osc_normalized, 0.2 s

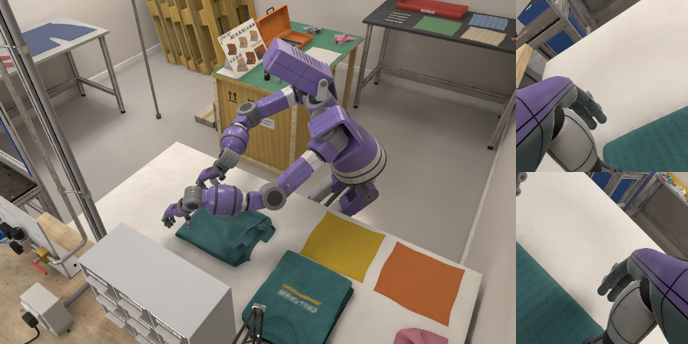R 559 116 869, -4 1 -100, 93 -36 -4, 56, tips 15 11 124, 21 82 125, 4 82 125, -13 83 122. L 675 291 869, -3 2 -100, -89 45 4, 56, tips 15 -11 124, 21 -82 125, 4 -83 125, -13 -83 122. Base. Camera 429 1349 2067, -5 -74 -67, -100 8 -2

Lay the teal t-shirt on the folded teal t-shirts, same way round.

[-0.009, -0.012, -0.105, 0.025, 0.052, -0.017, -0.17, 0.000, 0.000, 0.000, 0.000, 0.000, 0.000, 0.000, 0.000, 0.000, 0.000, 0.000, 0.000, -0.010, -0.005, -0.108, 0.021, 0.051, -0.025, -0.18, 0.000, 0.000, 0.000, 0.000, 0.000, 0.000, 0.000, 0.000, 0.000, 0.000, 0.000, 0.000, 0.000, 0.000, 0.000]
